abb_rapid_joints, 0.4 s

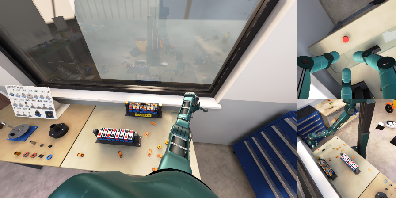R joints -8 47 55 -24 -72 -140, 673 45 977, -1 2 -100, -87 50 1, 30, tips 0 -23 153, 20 11 153, -20 12 152. Torso joints 755. Base. Head 34 46. Camera 97 45 1651, 57 39 -72, 56 -83 0
MoveAbsJ [-8.2,47.5,55.4,-24.0,-71.6,-140.2], vmax, fine, tool0;
g_MoveTo 29.5;
Set_thumb [0.0,-23.3,152.7];
Set_index [19.6,11.3,152.6];
Set_middle [-20.2,11.6,152.3];
Set_torso [754.9];
Set_base [0.0,0.0,0.0];
Set_head [34.3,45.9];

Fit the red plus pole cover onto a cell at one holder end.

MoveAbsJ [-7.6,47.3,54.8,-24.5,-69.8,-140.2], vmax, fine, tool0;
g_MoveTo 30.1;
Set_thumb [0.0,-23.4,152.9];
Set_index [20.0,11.7,152.8];
Set_middle [-20.8,12.1,153.1];
Set_base [0.2,0.0,0.0];
